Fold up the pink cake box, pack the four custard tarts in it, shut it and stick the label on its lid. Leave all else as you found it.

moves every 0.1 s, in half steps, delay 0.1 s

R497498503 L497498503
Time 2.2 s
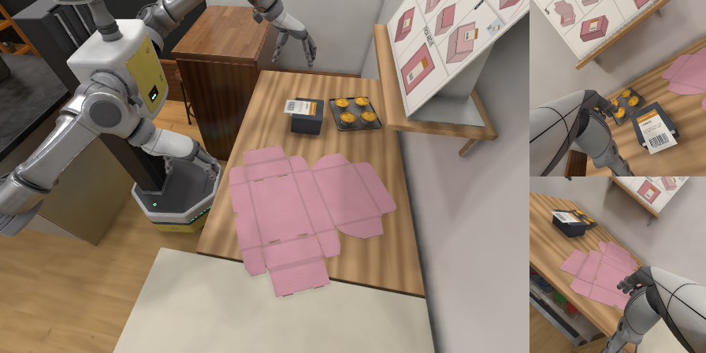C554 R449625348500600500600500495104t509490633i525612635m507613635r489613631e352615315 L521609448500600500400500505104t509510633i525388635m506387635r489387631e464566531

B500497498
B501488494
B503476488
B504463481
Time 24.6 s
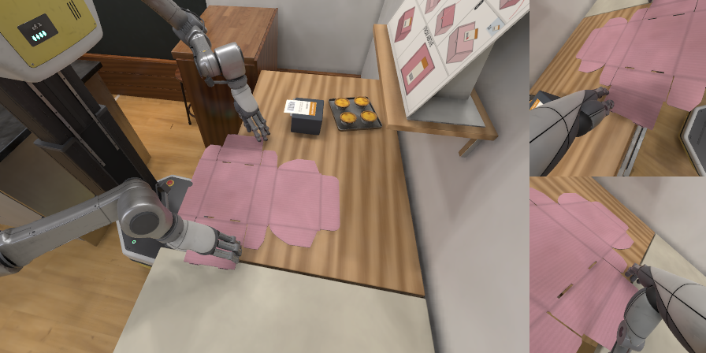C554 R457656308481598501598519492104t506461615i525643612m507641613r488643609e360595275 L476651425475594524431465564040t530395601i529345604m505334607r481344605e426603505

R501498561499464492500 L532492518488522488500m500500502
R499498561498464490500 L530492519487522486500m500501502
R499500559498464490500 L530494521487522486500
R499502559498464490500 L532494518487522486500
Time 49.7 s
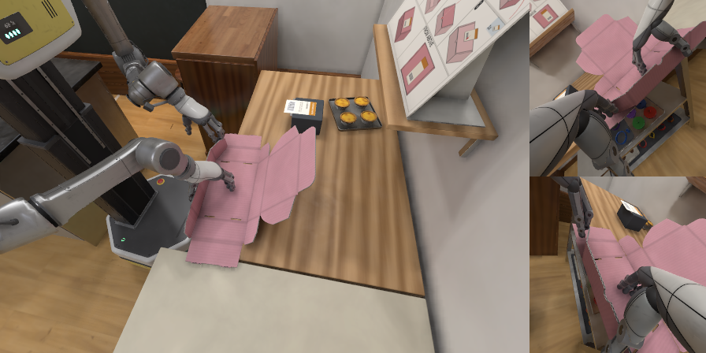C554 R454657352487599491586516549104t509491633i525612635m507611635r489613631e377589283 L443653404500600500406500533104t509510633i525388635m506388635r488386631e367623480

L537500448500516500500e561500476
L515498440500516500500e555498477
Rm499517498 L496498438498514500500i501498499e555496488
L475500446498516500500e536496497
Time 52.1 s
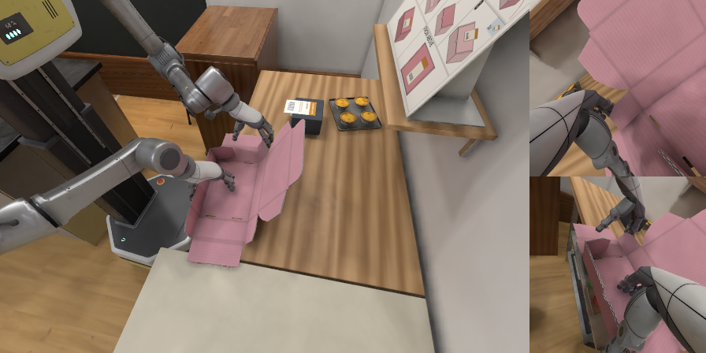C554 R454657352487599491586516549103t509494633i525612635m506614635r489613631e377589283 L483653400494600501401494516104t509511633i525384634m506387635r488386631e405618470

L461456465508514531500i500503501e542484462
L472462446509508535500i501502501e566472451
L486472436508500533500e580460450
Rm499515498 L499486429504490524500i501501500e577456453
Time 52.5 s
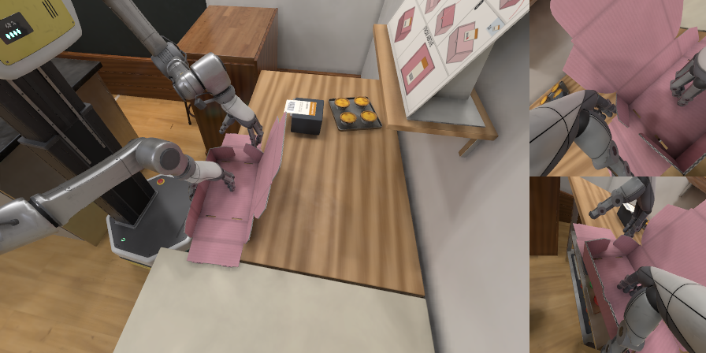C554 R454657352487599491586516549103t509494633i525612635m506614635r489613631e377589283 L474644392472596507407471524104t509510633i524389635m506387635r488386631e417613462

L509498429502482512500i501500500e563458456
L518510434501476504500e555462459
L522510443498474500500i501495499e549464468
L505482473497486493500i501495498e537474501
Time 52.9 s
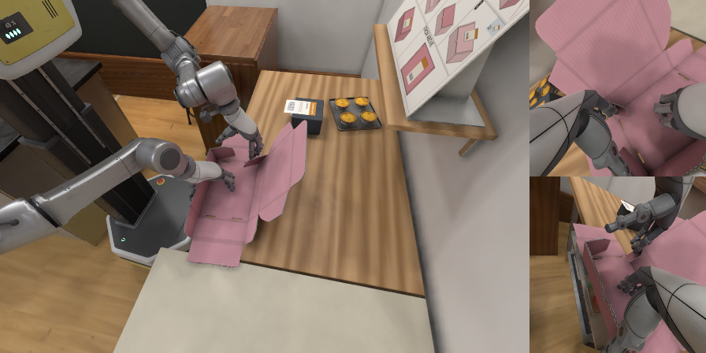C554 R454657352487599491586515549103t509494633i525612635m506614635r489613631e377589283 L475644378463593505408463510104t509510633i525391636m506387635r488386631e429604453

Rm499514499 L483448505495502485500e516490532
L466434535492512481500i501497499e497506558
L461438552489516484500
L465462574482520489500i499500500
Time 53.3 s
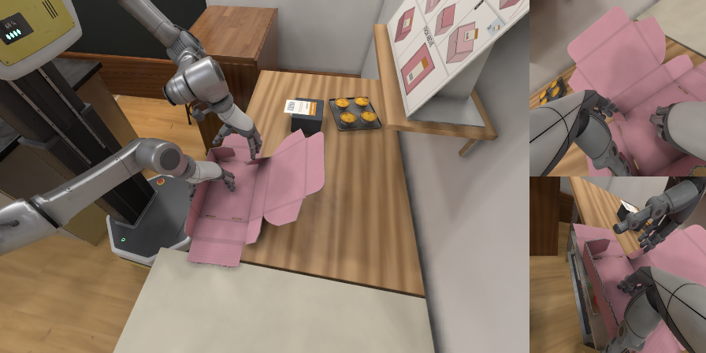C554 R454657352487599491586515549103t509494633i525612635m506614635r489613631e377589283 L472634379473596501404473512104t509510633i526386634m506387635r488386631e430604463

L470484589476524492500i499501501
Rm499513498 L474498599472526493500
L473502595472524493500
L477508582471518489500
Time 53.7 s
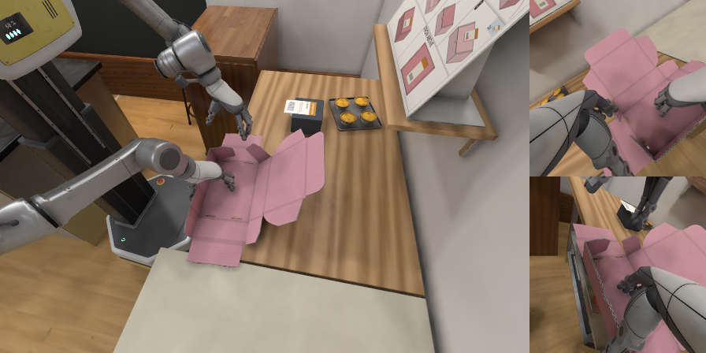C554 R454657352487599491586515549103t509494633i525612635m506614635r489613631e377589283 L466631393478597491406482529104t509510633i525387635m506387635r488386631e422607484

Rm499513499 L479514563469512486500
Rm500513499 L484520546468504484500
L486524533468500482500
Rm500512499 L488528525468498480500
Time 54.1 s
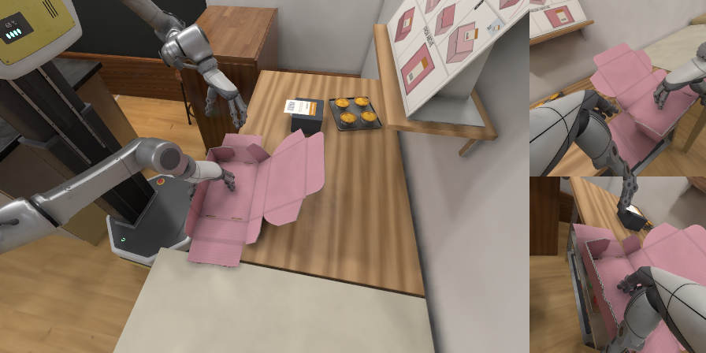C554 R454657352487599491586516549103t509493633i525612635m506614635r489613631e377589283 L462633407488594469408501540104t509510633i525389635m506387635r488386631e399608508

L491530518470496479500
L491532516470494479500
L490532514470494479500
L490532514468494480500
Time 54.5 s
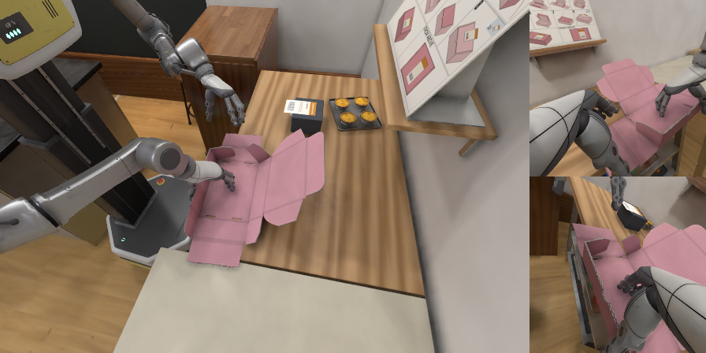C554 R454657352487599491586516549103t509493633i525612635m507613635r489613631e377589283 L460639410502586449409523535104t509510633i525389635m506387635r488386631e378611511

L492532514467494478500
L492534514469494477500
L490534514470494479500
Rm500511499 L490534514470494479500
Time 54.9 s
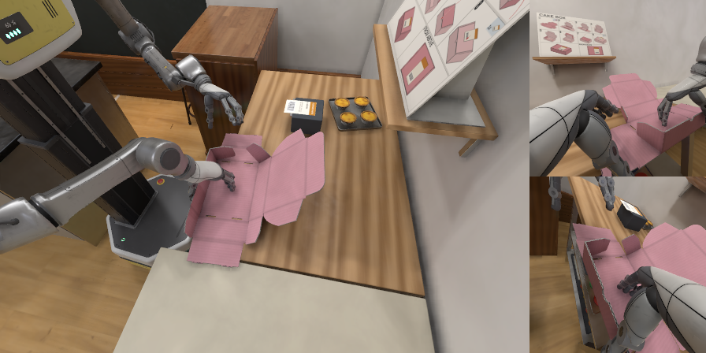C554 R454657352487599491586516549103t509493633i525612635m506614635r489613631e377589283 L459644412516571432413543525104t509510633i525389635m506387635r488386631e362614507

Rm500511500 L492534512470494479500
L492534512470494479500
L494530511470496481500
L496520509480498490500
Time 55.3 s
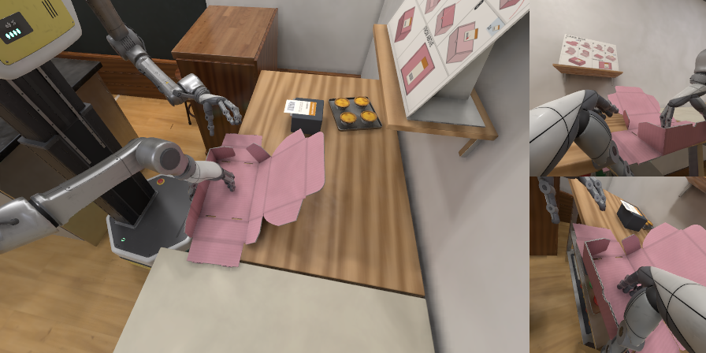C554 R454657352487599491586515549103t509493633i525612635m507613635r489613631e377589283 L458650414528551419420560510104t509510633i525389635m506387635r488386631e355616501

hold
Rm499511499
hold
hold
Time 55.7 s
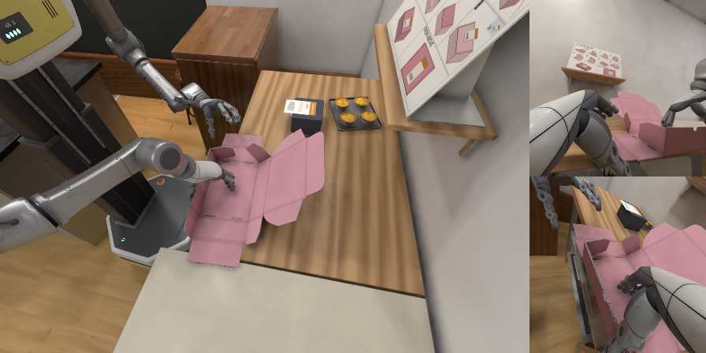C554 R454657352487599491586515549103t509493633i525612635m506613635r489613631e377589283 L457652414530546416422562506104t509510633i525389635m506387635r488386631e355616501

L502500500
Rm500510499
L504500497
hold
L502500500
hold
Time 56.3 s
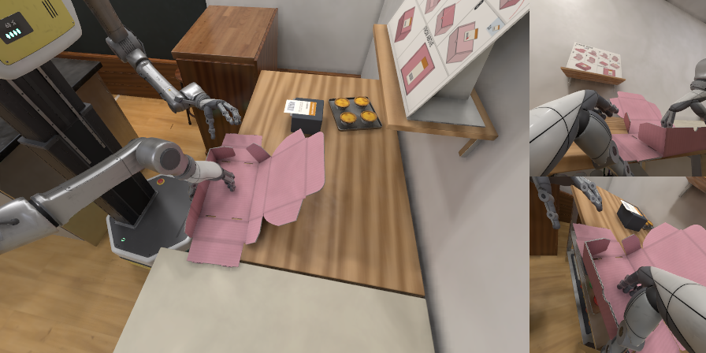C554 R454657352487599491586516549103t509493633i525612635m507613635r489613631e377589283 L458652414530546416422562506104t509510633i525389635m506387635r488386631e356616500

Rt500501501
hold
hold
Rm500509500
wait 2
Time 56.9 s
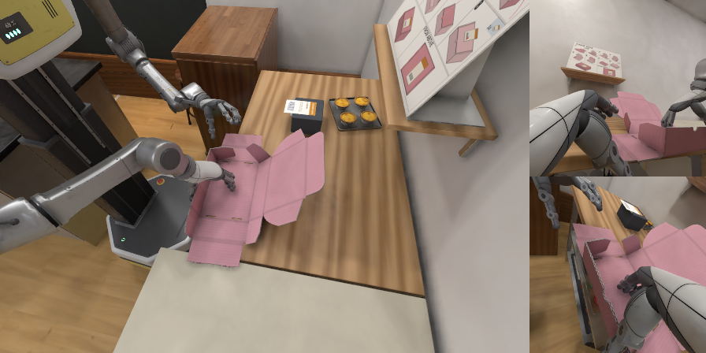C554 R454657352487599491586516549104t509493633i525612635m507613635r489613631e377589283 L458652414530546416422562506104t509510633i525389635m506387635r488386631e356616500

Rt500501500
hold
hold
hold
hold
Rm499509501
hold
hold
Rm499509500
hold
hold
hold
Rm500509499
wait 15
Rm500508501
hold
hold
L509526496498502500500
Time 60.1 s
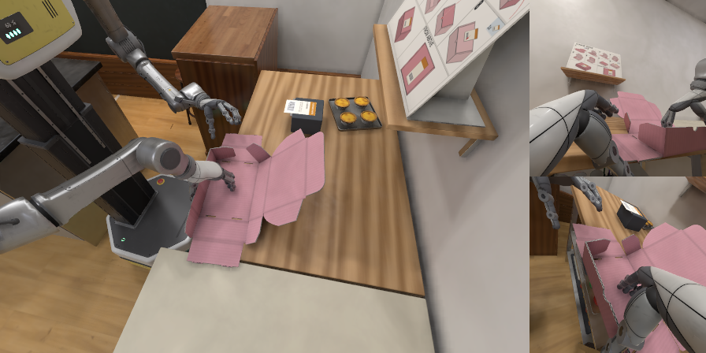C554 R454657352487599491586515549103t509493633i525612635m507613636r489613631e377589283 L458652414530546416422562506104t509510633i525389635m506387635r488386631e356616500

L519550490496504501500
L528556489494504501500
L533546492496504501500
L539524493498502500500
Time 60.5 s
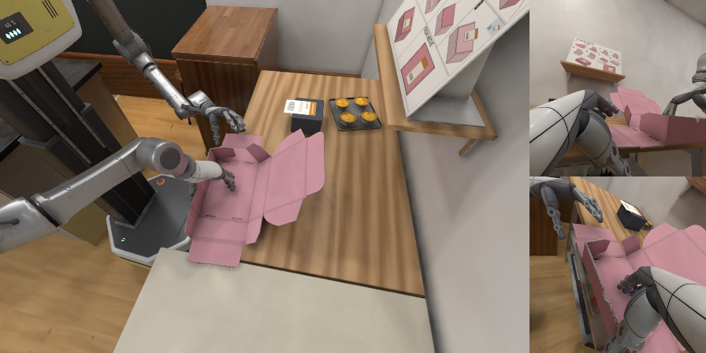C554 R454657352487599491586515549103t509493633i525612635m507612636r489613631e377589283 L463661412528543414422563506104t509510633i525389635m506387635r488386631e366618497

Rm500508499 L546504495
L544490498
Rm499508499 L539482501
L525468505
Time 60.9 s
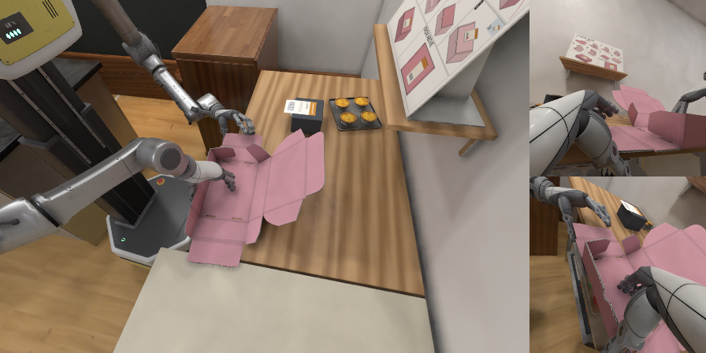C554 R454657352487599491586516549103t509493633i525612635m507613635r489613631e377589284 L471661411527543414422562506104t509511633i525389635m506387635r488386631e373619496

L514456508498500502500t500499500
Rm499508501 L511448506498498511500
L519448503496496521500
Rm500508501 L526458499493496530500
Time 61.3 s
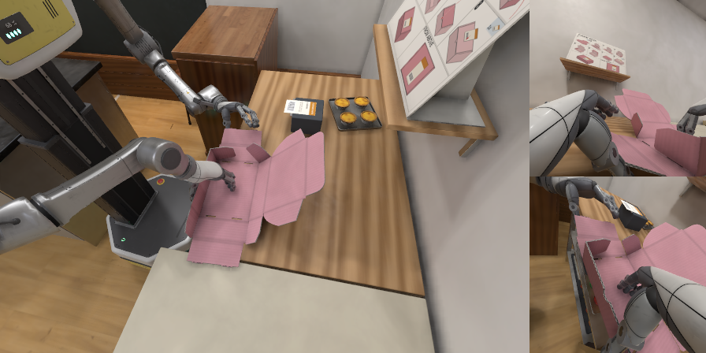C554 R454657352487599491586516549103t509493633i525612635m506613635r489613631e378588284 L475651413525543413418556504104t509510633i525389635m506387635r488386631e373617500

L534472498492494534500
L538484495492494534500
L540488495492494534500
L542490494493492536500
